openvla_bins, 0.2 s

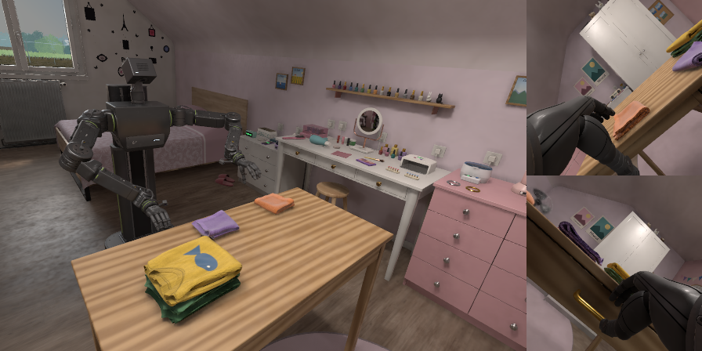R -373 210 1072, 41 89 -21, 53 -42 -74, 30, tips 13 18 104, 17 61 105, 3 61 105, -11 61 102, -23 63 92. L -63 20 1338, 32 95 -8, -59 26 77, 81, tips 12 9 104, 18 -85 106, 3 -87 106, -11 -88 102, -24 -87 87. Base. Camera 1387, 8 -92 -37

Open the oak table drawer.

131 135 127 128 128 128 94 128 128 128 128 128 128 128 128 128 128 128 128 128 128 128 128 128 128 128 128 128 255 128 128 128 128 128 128 128 128 128 128 128 128 128 128 128 128 128 128
